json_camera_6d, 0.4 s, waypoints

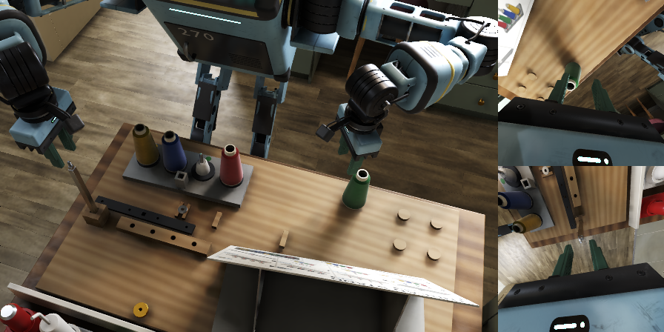R -351 -24 877, 1 58 81, -31 78 -55, 32. L 212 -14 995, -2 58 82, -24 -80 56, 44. Base. Camera 966, 0 -58 -81
{"right": {"position": [-0.351, -0.024, 0.877], "rotation": [0.951, 0.248, -0.186, -0.310, 0.776, -0.550], "gripper": 0.032}, "left": {"position": [0.212, -0.014, 0.995], "rotation": [-0.971, 0.181, -0.156, -0.238, -0.796, 0.556], "gripper": 0.044}, "base": [0.000, 0.000, 0.000]}

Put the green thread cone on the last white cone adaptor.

{"right": {"position": [-0.351, -0.024, 0.877], "rotation": [0.951, 0.248, -0.186, -0.310, 0.776, -0.549], "gripper": 0.032}, "left": {"position": [0.251, 0.000, 1.000], "rotation": [-0.971, 0.184, -0.152, -0.238, -0.795, 0.558], "gripper": 0.044}, "base": [0.000, 0.000, 0.000]}
